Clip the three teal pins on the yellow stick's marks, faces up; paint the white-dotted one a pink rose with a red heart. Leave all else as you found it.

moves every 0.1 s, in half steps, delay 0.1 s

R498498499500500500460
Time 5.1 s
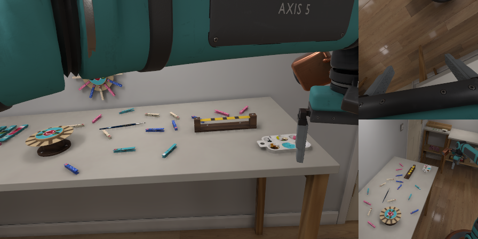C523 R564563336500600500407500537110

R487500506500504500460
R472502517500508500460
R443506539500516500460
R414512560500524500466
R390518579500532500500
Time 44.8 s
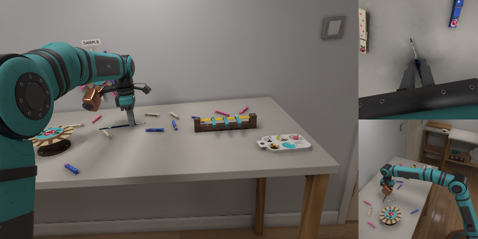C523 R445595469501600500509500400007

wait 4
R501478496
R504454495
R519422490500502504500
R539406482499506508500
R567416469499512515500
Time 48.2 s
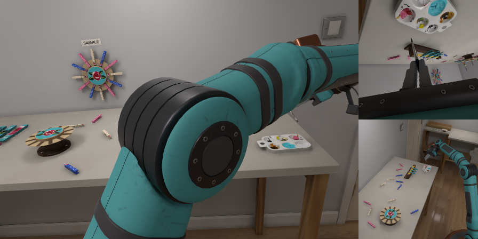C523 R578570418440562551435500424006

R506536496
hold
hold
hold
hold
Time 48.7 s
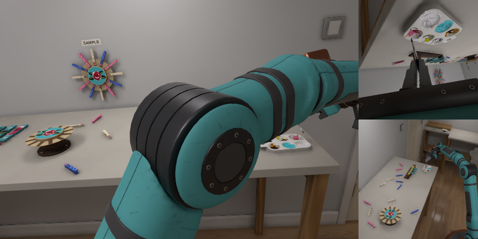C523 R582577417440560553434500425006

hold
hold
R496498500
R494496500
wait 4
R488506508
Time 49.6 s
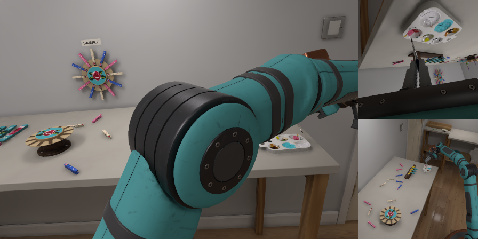C523 R581577417440560553434500425006

R481514516
R475522523
R478524520
R483522511
R490518505
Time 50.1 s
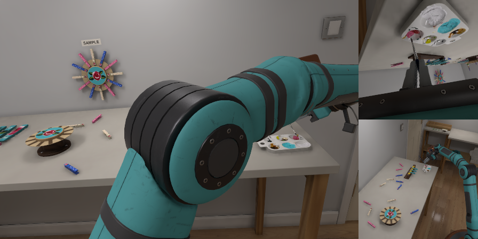C523 R578582421440560553434500425006

R496510500
hold
hold
hold
R496480500
R490464505499500497500
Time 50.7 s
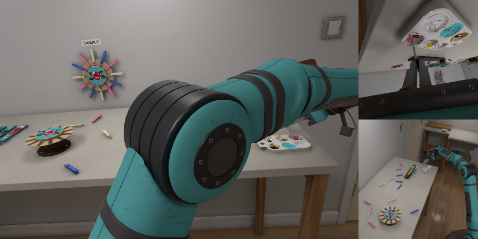C523 R577584421440560553434500425006

R475454516498498495500
R455456528496494494500
R429466548493492491500
R407470562490488488500
R389470574488486485500
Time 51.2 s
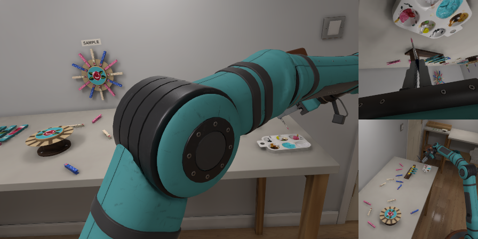C523 R570576427441564549436500423006

R382470578488486485500
R381472580488486485500
R384472579491486484500
R398474567492488486500
R419480553493490489500
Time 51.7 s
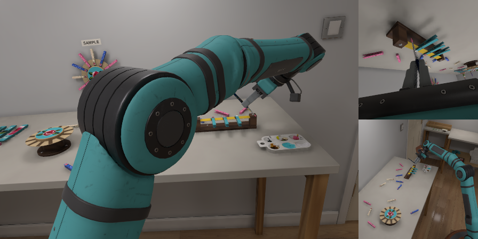C523 R548571441444574538444500417006

R447492534496494492500
R469506521
R482516508
R490518503500500500500
R493512502
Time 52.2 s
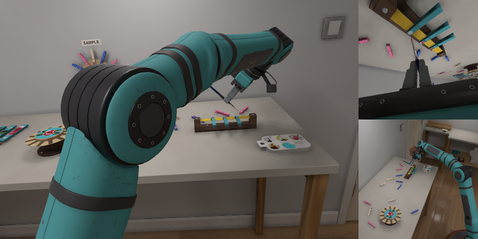C523 R536571449447578534447501415006

hold
hold
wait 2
R497504501498500499500
R497512503
R495514502
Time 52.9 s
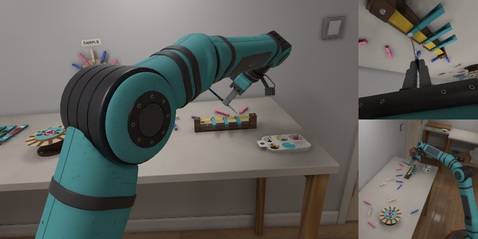C523 R536573450447578533447500415006

R495512502
R493504502
R490502503
R491500501
R492498497
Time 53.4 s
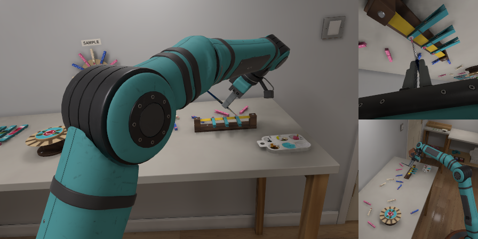C523 R535576450447578533447500415006

R496498494
R498498493
R500498494
R501500496
R503500499
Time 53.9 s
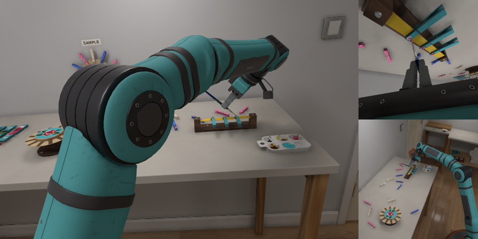C523 R535576450447578533447500415006

R503500503
R502500505
R500498506
R495498507
R493498506
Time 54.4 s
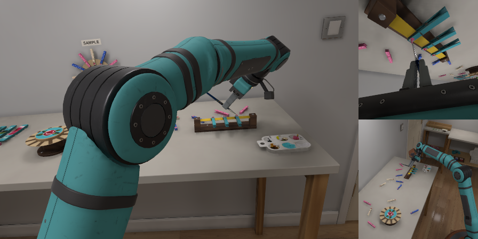C523 R536576450447578532447500415006

R492498505
R491498501
R490498498
R491498497
R491498495
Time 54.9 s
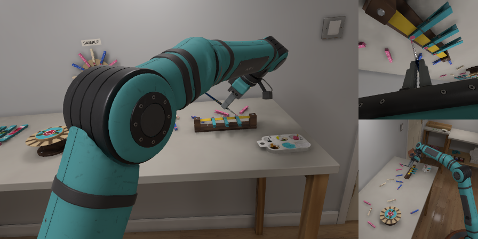C523 R535577451447578533447500415006

R494496493
R498488493
R500480494
R502482494
hold
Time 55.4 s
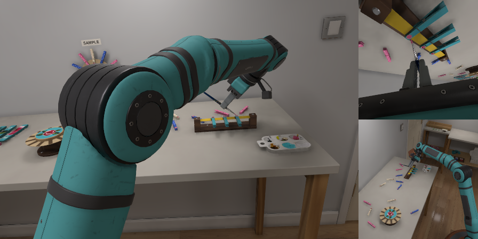C523 R534575450447578533447500415006

hold
hold
R501490496
R508484490501500503500
R525486477502502505500
R542494462505504508500
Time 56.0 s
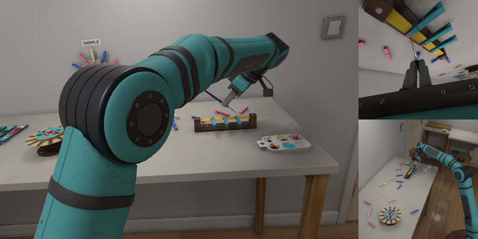C523 R536573449446578533447500415006

R568504444508508512500
R586508427512510515500
R599510417513512517500
R605512411515512518500
R607510412515514518500
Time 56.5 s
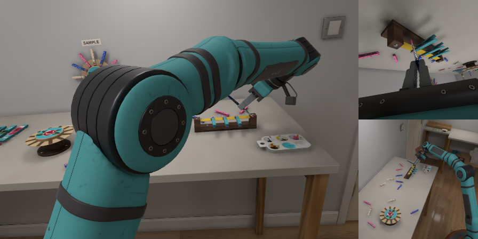C523 R552575436441569542442500418006

R607510412515512518500
R602508414513512517500
R593510421513510516500
R574506438510510512500
R550504457508506507500
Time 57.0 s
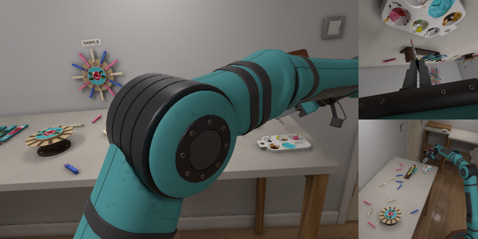C523 R574577419437556553435500424006

R525500477503504503500
R509498488
hold
hold
hold
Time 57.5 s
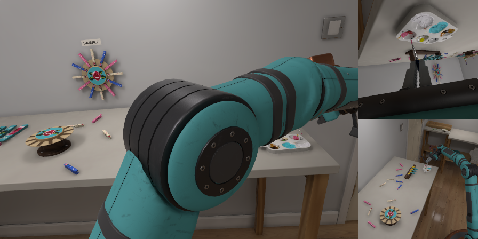C523 R579578415437554556433500425006

hold
R490504509
R483512517
R476522523
R478524520
R485522512502500501500
R492518505
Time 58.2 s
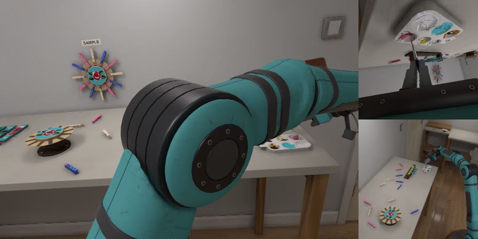C523 R576581418437554556434500425006

hold
R498504499
hold
hold
R496480500498498499500
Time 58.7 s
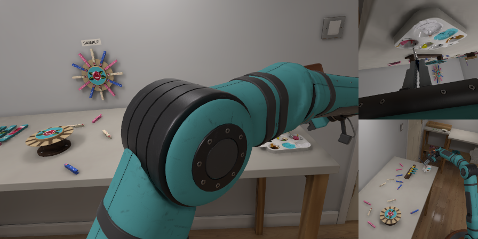C523 R575584419437553556434500425006

R490464505
R474454518495496496500
R455458530495496492500
R429466553490492488500
R409472569487490483500
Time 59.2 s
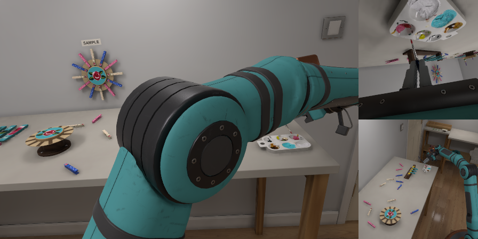C523 R573579421437555554435500424006

R394474580484486479500
R388476584484486479500
R387474586485486477500
R390474585487486478500
R402476575488488481500
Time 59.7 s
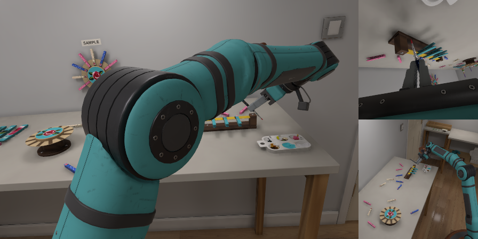C523 R550573439442571540443500418006

R420482560491490484500
R447494540
R468506522498496495500
R481516510
R490518503
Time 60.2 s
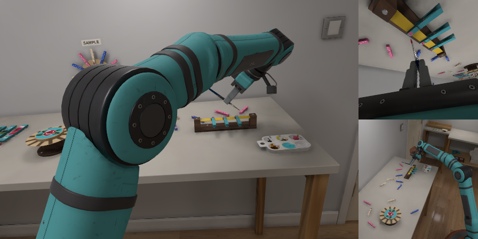C523 R537571449447578533447500415006

R493514502
hold
hold
hold
R496496499
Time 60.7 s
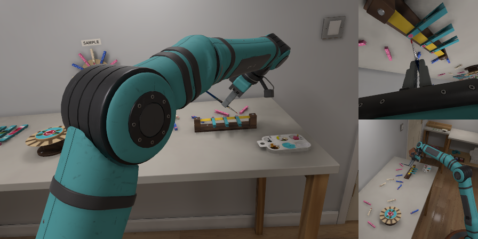C523 R535574450446578533448500415006

hold
R496500499
R496506500498500499500
R495512502
R495512502
R495508502
R496502500
